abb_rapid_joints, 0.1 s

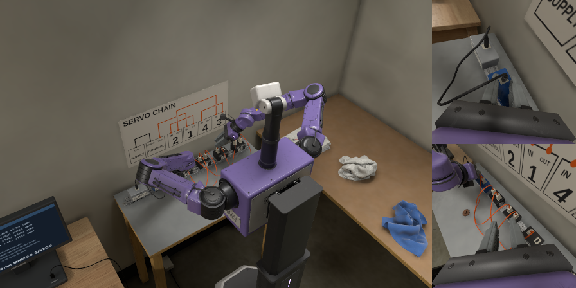R joints 122 52 45 119 94 25 -8, 509 -100 199, 36 58 -73, 85 -53 -1, 26. L joints 95 28 54 97 18 100 108, 574 224 85, 50 53 -68, 79 -61 10, 26. Torso joints 791. Base. Camera -698 775 1550, 60 -43 -67, -58 -81 0
T_ROB_R: MoveAbsJ [121.8,52.0,44.8,119.0,93.9,25.0,-8.2], vmax, fine, tool0;
T_ROB_R: g_MoveTo 25.8;
T_ROB_L: MoveAbsJ [95.0,27.7,54.2,97.1,17.9,99.7,107.5], vmax, fine, tool0;
T_ROB_L: g_MoveTo 25.6;
Set_torso [790.5];
Set_base [0.0,0.0,0.0];

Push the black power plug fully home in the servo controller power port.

T_ROB_R: MoveAbsJ [121.7,51.9,44.9,118.9,94.0,25.0,-8.3], vmax, fine, tool0;
T_ROB_L: MoveAbsJ [94.9,27.3,54.0,96.7,17.6,99.9,107.6], vmax, fine, tool0;
T_ROB_L: g_MoveTo 0.0;
Set_base [-0.1,0.0,0.0];
